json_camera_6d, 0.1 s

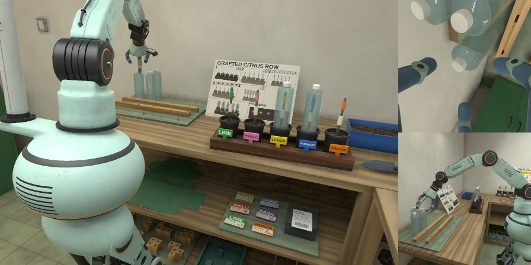R -326 -366 1485, -19 52 84, -72 51 -48, 77, tips 0 -46 146, 40 23 146, -40 23 146. Base. Camera 474, 2 -92 -39
{"arm": {"position": [-0.326, -0.366, 1.485], "rotation": [0.670, 0.690, -0.275, -0.718, 0.508, -0.476], "gripper": 0.077, "thumb": [0.000, -0.046, 0.146], "index": [0.040, 0.023, 0.146], "middle": [-0.040, 0.023, 0.146]}, "base": [0.000, 0.000, 0.000]}

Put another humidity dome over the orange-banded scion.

{"arm": {"position": [-0.331, -0.358, 1.497], "rotation": [0.674, 0.693, -0.255, -0.712, 0.517, -0.476], "gripper": 0.077, "thumb": [0.000, -0.047, 0.146], "index": [0.040, 0.023, 0.146], "middle": [-0.041, 0.023, 0.146]}, "base": [0.000, 0.000, 0.000]}
